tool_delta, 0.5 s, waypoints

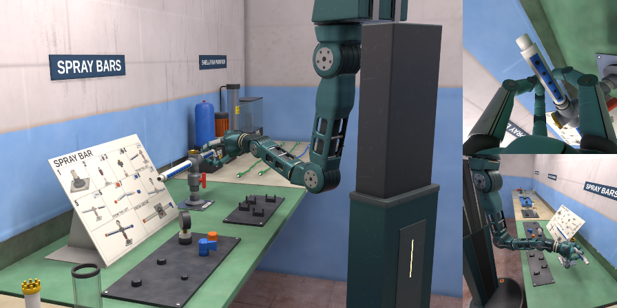R -99 331 1692, -89 32 32, -14 48 -87, 12, tips 0 -5 152, 27 16 152, -5 3 151. Base. Camera 504, 0 20 98, 100 1 0

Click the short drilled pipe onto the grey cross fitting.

R492515500500500500512t500528480i466480479m531482470 B500500499
